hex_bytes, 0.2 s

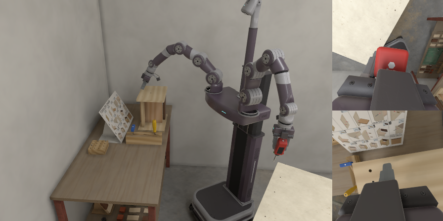R -192 799 1988, -42 91 4, 8 -1 100, 0. L 601 802 1151, 0 100 0, -97 0 25, 46. Base. Camera 1908, 0 45 89, 100 0 0

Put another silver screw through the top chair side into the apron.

7EF8237F5807807803FFF7DB7F27F47F98098009E7890848800
